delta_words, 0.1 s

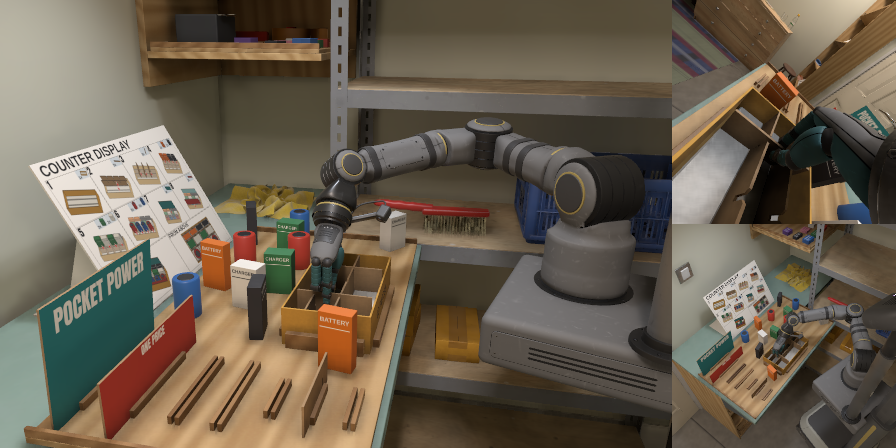R -12 396 812, -2 99 -11, -33 -11 -94, 0, tips 13 32 105, 14 43 106, 6 37 56. Base. Camera 461, 0 32 95, 100 -1 0

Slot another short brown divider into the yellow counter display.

R down 4 tipaway 0t501506498i501494498m500500500 B500500500
